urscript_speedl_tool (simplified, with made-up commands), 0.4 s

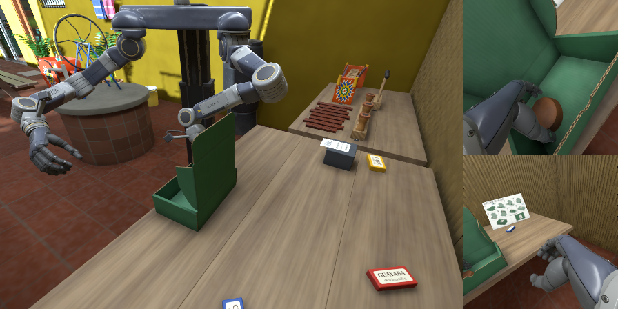R -482 383 563, 76 65 -1, 7 -9 -99, 42, tips 15 19 124, 21 75 125, 4 75 125, -12 76 122, -28 78 109. L -85 519 641, 0 100 0, -62 0 79, 87, tips 15 4 124, 24 -97 126, 6 -98 126, -10 -40 66, -21 -39 59. Base. Camera 1334, 1 53 85, 100 -1 0

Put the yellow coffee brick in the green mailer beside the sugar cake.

right: speedl(in_tool([0.000, 0.000, 0.000, 0.00, 0.00, 0.00]), a=5)
right: rq_move(145)
right: set_thumb([0.000, 0.000, 0.000])
right: set_index([0.000, 0.000, 0.000])
right: set_middle([0.000, 0.000, 0.000])
right: set_ring([0.000, 0.000, 0.000])
right: set_little([0.000, 0.000, 0.000])
left: speedl(in_tool([0.007, 0.016, -0.172, 0.00, 0.00, 0.00]), a=5)
left: rq_move(22)
left: set_thumb([0.000, 0.000, 0.000])
left: set_index([0.000, 0.000, 0.000])
left: set_middle([0.000, 0.000, 0.000])
left: set_ring([0.000, 0.000, 0.000])
left: set_little([0.000, 0.000, 0.000])
set_base([0.000, 0.000, 0.000])
